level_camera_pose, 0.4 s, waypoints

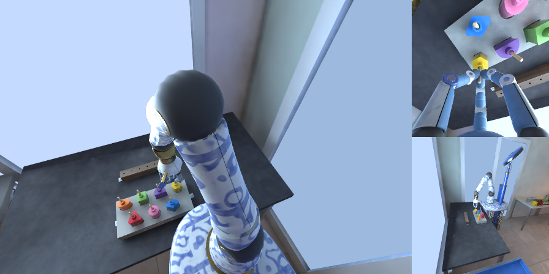R -132 662 347, 2 100 -2, -78 3 62, 0, tips 0 -10 146, 7 4 146, -6 3 146. Base. Camera 802, 0 75 66, 100 0 0
R467665337502600498422503562000t500500500i500500500m500500500 B500500500

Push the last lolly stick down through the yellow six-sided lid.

R467669337502600499422502562000t500509495i491492494m509494495
